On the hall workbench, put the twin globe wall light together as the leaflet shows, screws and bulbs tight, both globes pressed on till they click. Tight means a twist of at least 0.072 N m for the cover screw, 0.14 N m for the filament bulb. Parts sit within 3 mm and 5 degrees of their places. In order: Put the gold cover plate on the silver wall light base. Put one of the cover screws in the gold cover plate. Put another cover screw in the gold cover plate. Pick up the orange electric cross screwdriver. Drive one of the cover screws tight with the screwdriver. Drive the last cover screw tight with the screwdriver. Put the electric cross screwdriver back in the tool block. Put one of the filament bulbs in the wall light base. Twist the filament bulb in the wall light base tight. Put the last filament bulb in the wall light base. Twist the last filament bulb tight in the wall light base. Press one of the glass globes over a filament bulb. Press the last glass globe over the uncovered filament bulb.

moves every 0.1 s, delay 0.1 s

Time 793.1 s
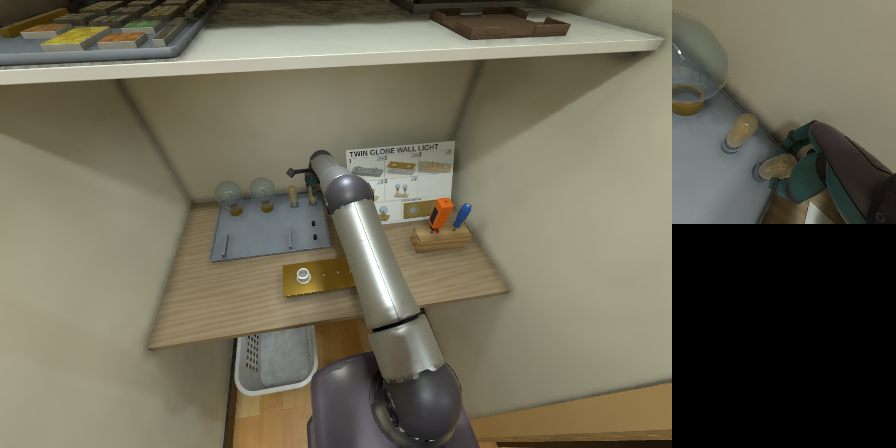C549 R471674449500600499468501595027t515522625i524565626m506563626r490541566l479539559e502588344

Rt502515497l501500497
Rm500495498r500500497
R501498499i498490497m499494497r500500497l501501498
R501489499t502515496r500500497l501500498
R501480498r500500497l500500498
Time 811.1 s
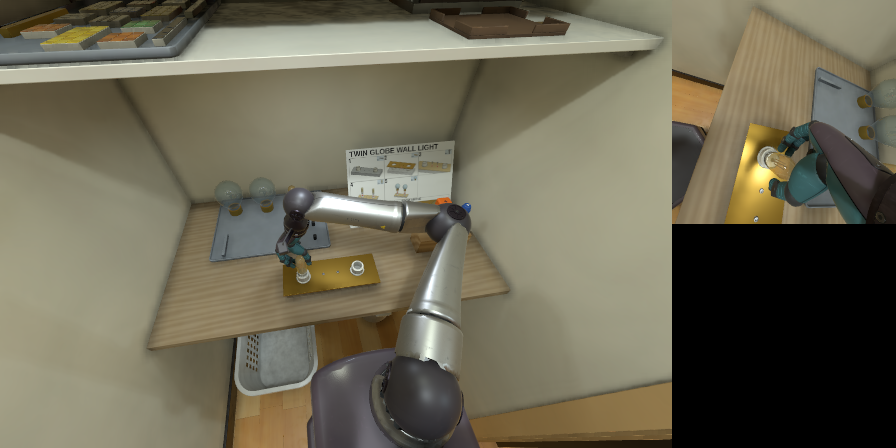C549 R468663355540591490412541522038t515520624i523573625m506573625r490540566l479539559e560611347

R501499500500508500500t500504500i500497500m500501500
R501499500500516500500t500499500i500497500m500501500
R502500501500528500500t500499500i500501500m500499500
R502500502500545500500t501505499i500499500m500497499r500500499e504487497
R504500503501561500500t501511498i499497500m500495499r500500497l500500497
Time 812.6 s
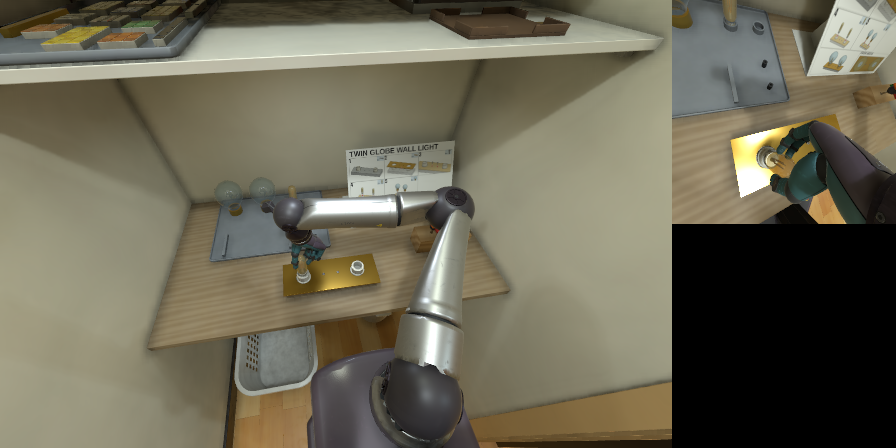C549 R469663355470591471565541564030t515525624i524570625m506571625r491540558l479540553e556598347

R503500494500580500500t500511497i499496499r499501499l500501499e487497503
R502500493500580500500m500495498e490500503
R501499493500579500500t501513497i499495499m500494498r500502499
R500499493500579500500
R499499494500579501500
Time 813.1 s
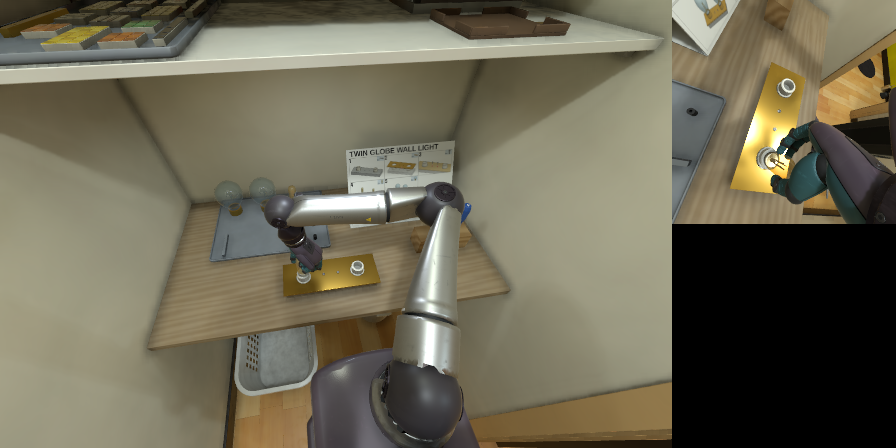C549 R469664355461591512588541475030t514525624i524569625m506570625r490542556l478542551e551596348

R498499494500580501500e502495498
R497499495500580501500e505494497
R497499496500576501500e506495497
R497499497500556501500e506495497
R499499498
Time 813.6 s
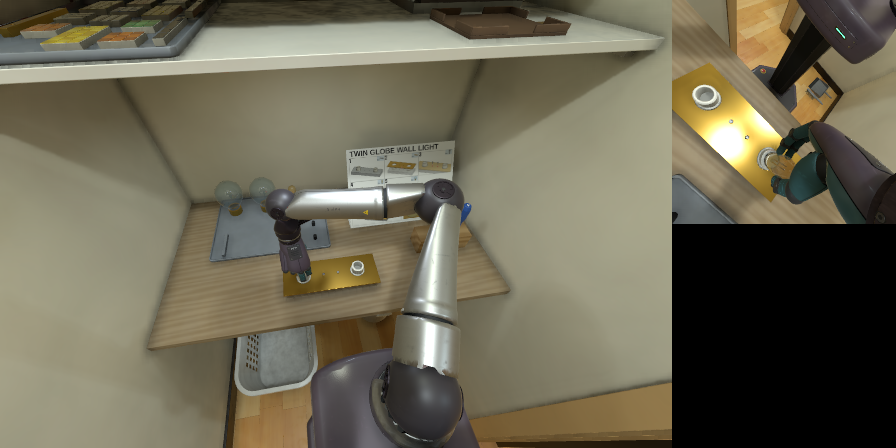C549 R469664354491591540522541412030t513524624i524568625m506570625r490543556l478542551e550593347

hold
Rt504514497m500495499
hold
hold
R501499499500500500500
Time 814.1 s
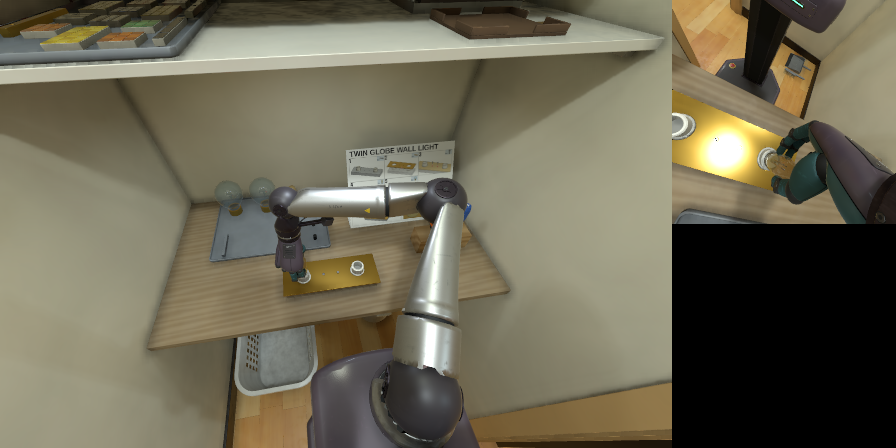C549 R469664354503591541496541409030t513524624i524568625m506570625r490543556l478542551e551593347

hold
hold
hold
R502499498501498501500t504512498i499497500m500496499
R502499498501495501500t502505499i500499500m500498500
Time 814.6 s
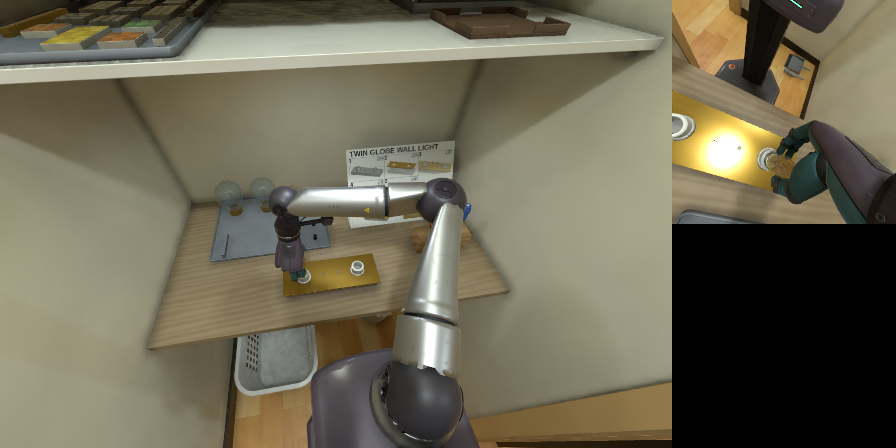C549 R469664354503592540496540409030t513524624i524568625m506570625r490543556l478542551e551593347

R502499498501490501500t500499500i500501500m500501500
R503499498501483501500t500497500i500503500m500503500
R504499499501466501500t500497500i500504500m500504500
R504499500500448501500i500503500
R505499501500435500500m500501500e497510504
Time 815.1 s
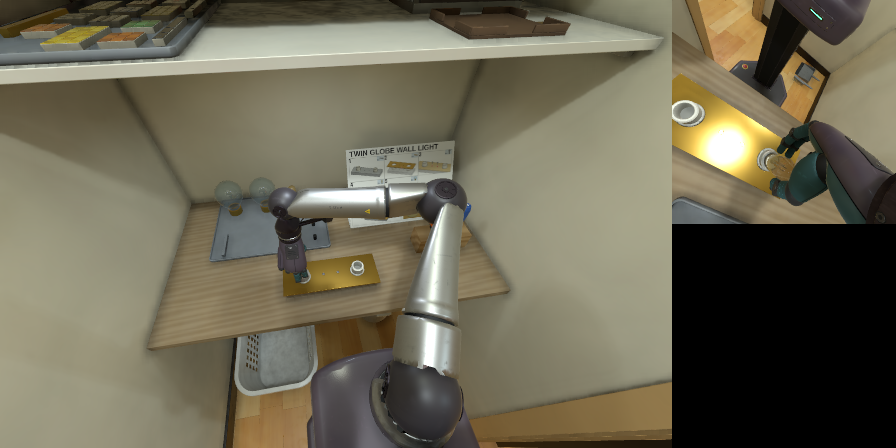C549 R469664354493591540516541410037t514520624i524572625m506573625r490543556l478542551e551593347

R504499502500429500500e499509503
R504500503500427500500t500499500e501508502
R503500503500426500500r500500501l500500501e502506501
R503499504500426500500r500499504l500498502
R502499504500426499500t501500500i500501500m500501500r500499503l501497503
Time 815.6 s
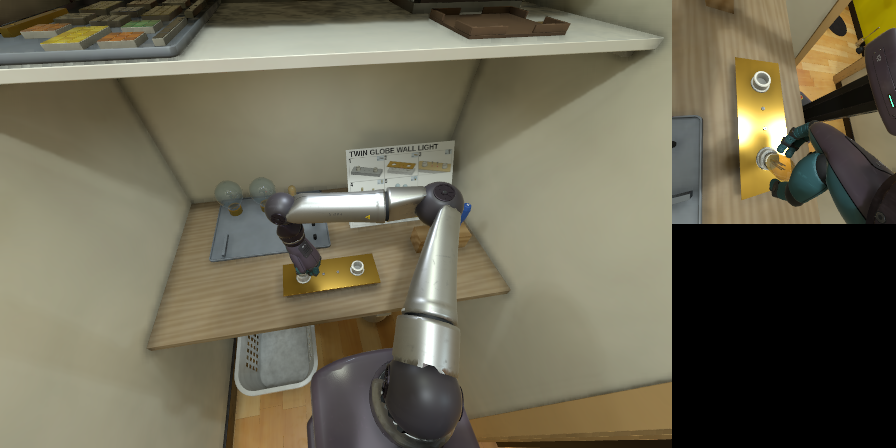C549 R469664355462591518582542460039t514519624i524572625m506574625r490543557l478542551e551596348

R501499505500426499500r500497504l501497504e509504499
R500499504501426500500i500501500r500498504l501499505e511506498
R499500504500426500500i500501500e512508498
R498500503501425500500r500499503l500500503e514507497
R497500503501425500500r500500502
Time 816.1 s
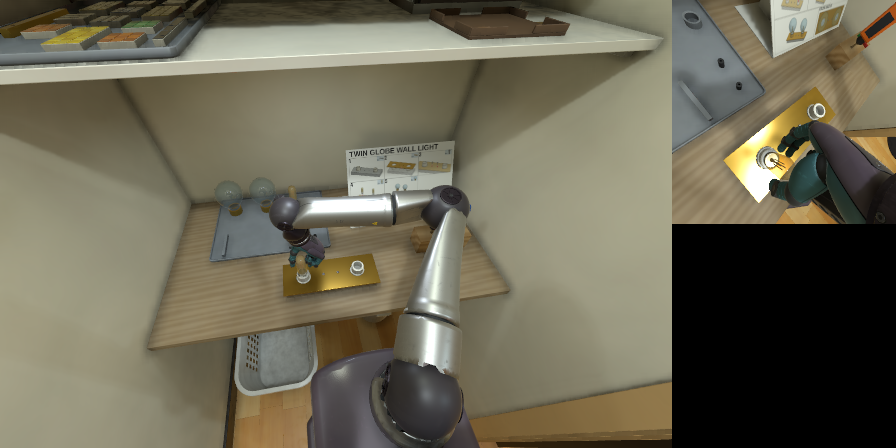C549 R469664355464591478578542547040t514519624i524574625m506574625r490540563l479539558e554598348

R497499502501425500500r500500502l500500502
R496499501501426500500e513510497
R496499500501426500500r500500502e512514498
R495499499500426500500e511516499
R496499498500426500500e508518500
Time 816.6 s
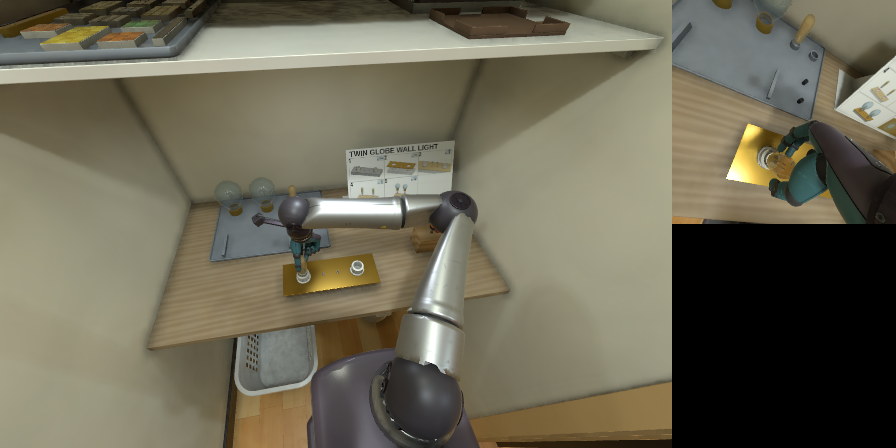C549 R469663355499591458503542591040t514519624i524574625m506575625r490540566l479539560e559601346

R496499497500426500500e506518501
R497499496501425500500e503520502
R497500496501425501500e499521503
R498500495501429501500e498520503
R499500496500448501500
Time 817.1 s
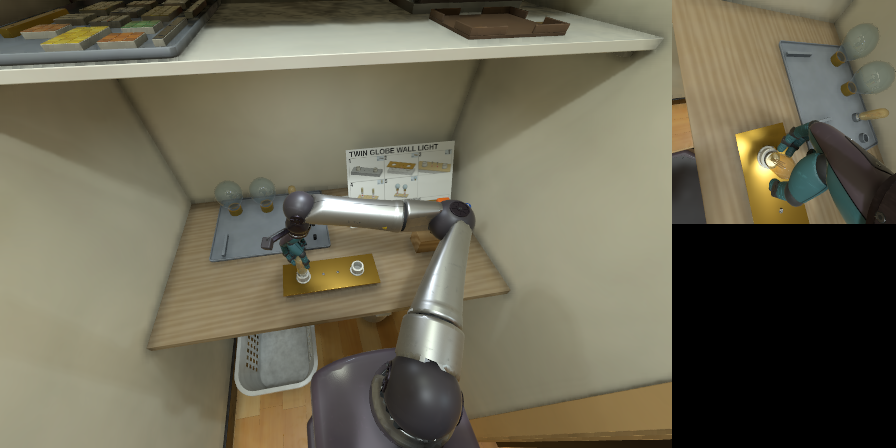C549 R468664355534591476425542552040t514519624i524574625m506575625r490540566l479539560e561608347

R500499497500469501500
hold
R501499499
R501500499500499500500
hold
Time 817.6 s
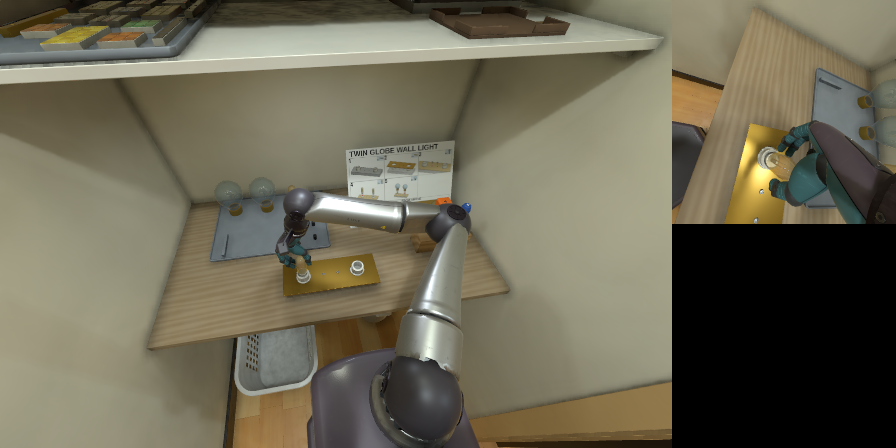C549 R468663355540591490411541521040t514519624i524574625m506575625r490540566l479539560e561612347

Rt501505500i500496500m500495500
R500499499500502500500
R501499499500504500500t500505500i500496500
R501499500500506500500t500504500i500496500m501500500
R501499500500508500500t500499500i500496500
R501499501500516500500t501502499i500499500m500498499
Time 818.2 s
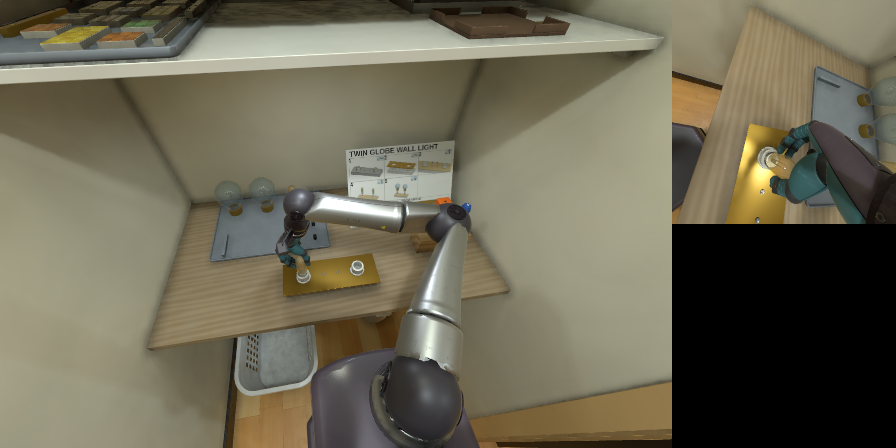C549 R468664355539591489412541524032t515523625i524570625m506571625r490540566l479539560e561611347

R501500501500528500500t501508498i499498499m499495498r500501498l500501498
R503500502500545500500t501511498i499497499m499495499r500500497l501500497e504488497
R504500503501561500500i499496499m500495499r500500497l501500497
R505499503500571499500r500500497l501501497e500482498
R506500502500577499500r500500497l501500497e496481499
